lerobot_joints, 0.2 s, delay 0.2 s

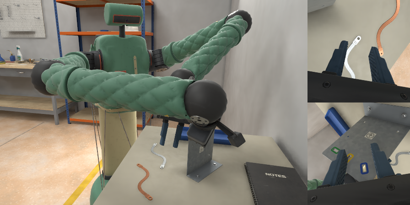R joints 92 20 -92 58 140 -95 14, 905 0 153, -54 52 -66, 23 -67 -71, 40. L joints 116 22 -123 103 -76 42 -119, 792 -61 85, 20 -32 -93, -23 -93 27, 36. Torso joints 585. Camera 1347 -366 409, -88 39 -28, 41 91 0
{"right_j1.pos": 92.0, "right_j2.pos": 19.8, "right_j3.pos": -91.7, "right_j4.pos": 58.5, "right_j5.pos": 140.0, "right_j6.pos": -95.3, "right_j7.pos": 13.8, "right_grip.pos": 36, "left_j1.pos": 116.3, "left_j2.pos": 22.0, "left_j3.pos": -123.4, "left_j4.pos": 102.8, "left_j5.pos": -76.2, "left_j6.pos": 42.2, "left_j7.pos": -118.6, "left_grip.pos": 33, "t1.pos": 584.5}

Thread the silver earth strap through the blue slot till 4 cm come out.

{"right_j1.pos": 92.0, "right_j2.pos": 19.8, "right_j3.pos": -91.7, "right_j4.pos": 58.6, "right_j5.pos": 139.9, "right_j6.pos": -95.2, "right_j7.pos": 13.8, "right_grip.pos": 36, "left_j1.pos": 113.6, "left_j2.pos": 16.9, "left_j3.pos": -122.4, "left_j4.pos": 97.8, "left_j5.pos": -72.0, "left_j6.pos": 54.0, "left_j7.pos": -138.0, "left_grip.pos": 33, "t1.pos": 585.1}
